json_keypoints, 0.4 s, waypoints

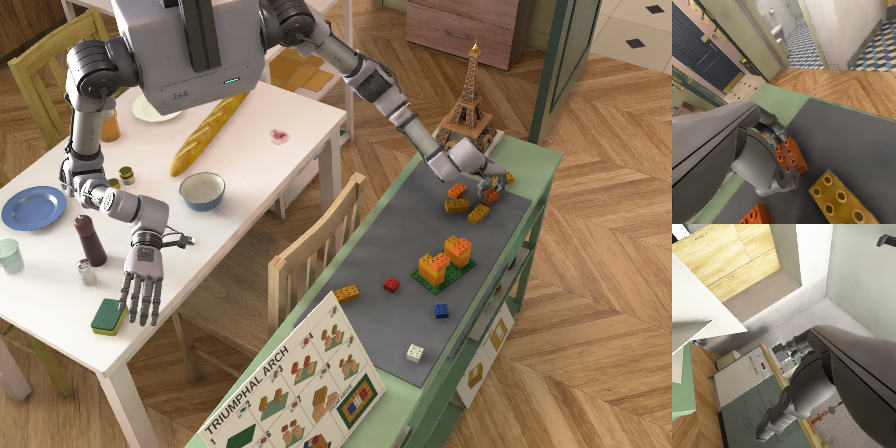R 454 -291 1103, 54 -45 -71, 79 -1 61, 96, tips 15 -12 123, 26 105 124, 5 106 125, -16 106 122, -40 102 103. L 231 726 820, 0 0 -100, 21 -98 0, 42, tips 15 -19 124, 23 -75 125, 5 -75 125, -11 -40 64, -27 -38 58. Base. Camera 1493 -301 2356, -63 27 -72, 42 91 -3
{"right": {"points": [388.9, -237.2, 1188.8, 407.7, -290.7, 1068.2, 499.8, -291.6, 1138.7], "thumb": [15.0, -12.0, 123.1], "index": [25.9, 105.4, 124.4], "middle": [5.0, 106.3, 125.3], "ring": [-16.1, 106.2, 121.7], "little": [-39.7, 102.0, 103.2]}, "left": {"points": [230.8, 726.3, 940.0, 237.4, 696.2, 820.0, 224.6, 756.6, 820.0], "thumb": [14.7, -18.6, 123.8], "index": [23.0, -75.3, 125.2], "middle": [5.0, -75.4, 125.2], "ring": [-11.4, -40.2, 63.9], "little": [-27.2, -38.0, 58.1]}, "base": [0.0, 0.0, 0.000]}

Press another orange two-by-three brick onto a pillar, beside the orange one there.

{"right": {"points": [389.1, -237.2, 1188.8, 407.6, -290.4, 1068.0, 499.9, -291.6, 1138.3]}, "left": {"points": [232.0, 725.5, 951.4, 236.7, 702.5, 831.5, 226.4, 748.2, 831.4], "thumb": [19.7, -62.6, 106.8], "index": [21.0, -51.3, 119.2], "middle": [5.0, -52.4, 117.2], "ring": [-11.4, -40.2, 59.4], "little": [-27.2, -38.0, 55.2]}, "base": [0.0, -0.1, 0.000]}
